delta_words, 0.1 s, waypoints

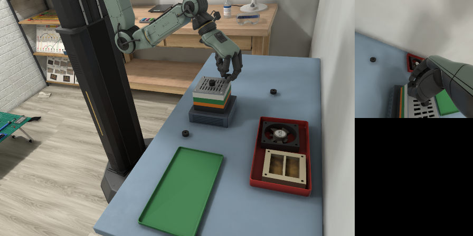R 128 471 868, 0 100 0, 66 0 -75, 16, tips 19 38 148, 31 74 149, 8 74 149, -13 50 69. Camera 623, -7 60 80, 99 12 0

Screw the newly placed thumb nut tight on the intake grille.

R right 1 cw 17 close 16t504516495i499491497m499492497r500500500
